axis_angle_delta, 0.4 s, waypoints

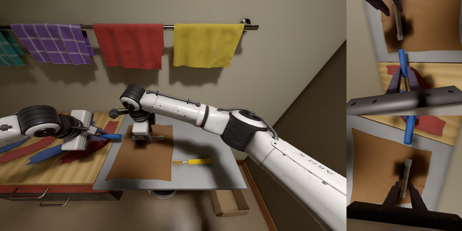R 499 115 823, 25 1 -97, 97 2 25, 35. L 479 317 840, 50 1 -87, -87 -1 -50, 21. Base. Head 0 42. Camera 154 0 1257, 74 0 -67, 0 -100 0

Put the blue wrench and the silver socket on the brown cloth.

right position: -3.6 -8.4 1.2; rotation: -0.05 1.00 0.08 8.2
left position: -0.3 -7.2 -0.5; rotation: 0.08 -0.90 0.43 0.2; gripper: 1.7
base: 0.0 0.0 0.0
